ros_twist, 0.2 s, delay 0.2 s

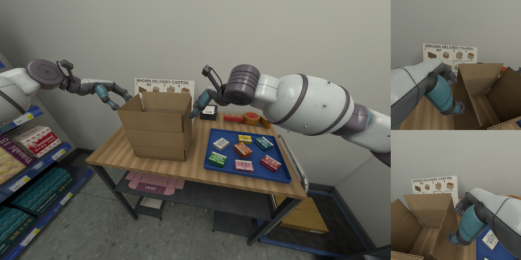R 729 -32 253, 18 61 -77, 96 -29 -1, 62, tips 21 17 153, 30 99 154, 6 99 154. L 791 292 256, -10 -63 -77, -99 15 0, 63, tips 21 -16 153, 30 -99 155, 6 -99 154. Base. Camera 225 -5 535, 79 -4 -61, -6 -100 0

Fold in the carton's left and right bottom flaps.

right_twist: {linear: {x: 0.015, y: 0.063, z: 0.002}, angular: {x: -0.01, y: -0.03, z: 0.06}}
right_gripper: {position: 0.062}
right_thumb: {thumb_x: 0.000, thumb_y: 0.000, thumb_z: 0.000}
right_index: {index_x: 0.000, index_y: 0.000, index_z: 0.000}
right_middle: {middle_x: 0.000, middle_y: 0.000, middle_z: 0.000}
left_twist: {linear: {x: -0.008, y: -0.056, z: 0.005}, angular: {x: -0.01, y: -0.04, z: -0.03}}
left_gripper: {position: 0.062}
left_thumb: {thumb_x: 0.000, thumb_y: 0.000, thumb_z: 0.000}
left_index: {index_x: 0.000, index_y: 0.000, index_z: 0.000}
left_middle: {middle_x: 0.000, middle_y: 0.000, middle_z: 0.000}
cmd_vel: {linear: {x: 0.000, y: 0.000}, angular: {z: 0.00}}
